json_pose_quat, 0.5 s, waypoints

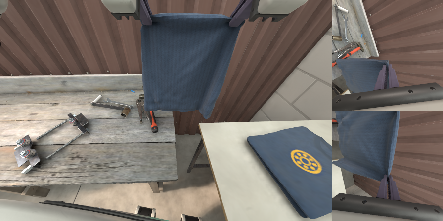R 542 -116 445, 85 0 -53, 53 0 85, 6. L 542 121 444, 85 1 -53, 53 0 85, 7. Base. Head 8 46. Camera 151 12 484, 69 10 -72, 14 -99 0
{"right": {"position": [0.542, -0.116, 0.445], "rotation": [0.342, 0.620, 0.618, 0.341], "gripper": 0.006}, "left": {"position": [0.542, 0.121, 0.444], "rotation": [0.340, 0.618, 0.620, 0.343], "gripper": 0.007}, "base": [0.000, 0.000, 0.000], "head": [0.141, 0.800]}

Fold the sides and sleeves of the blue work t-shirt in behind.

{"right": {"position": [0.541, -0.117, 0.446], "rotation": [0.343, 0.620, 0.618, 0.341], "gripper": 0.004}, "left": {"position": [0.542, 0.120, 0.444], "rotation": [0.342, 0.620, 0.618, 0.342], "gripper": 0.006}, "base": [0.001, 0.000, -0.215], "head": [0.142, 0.799]}
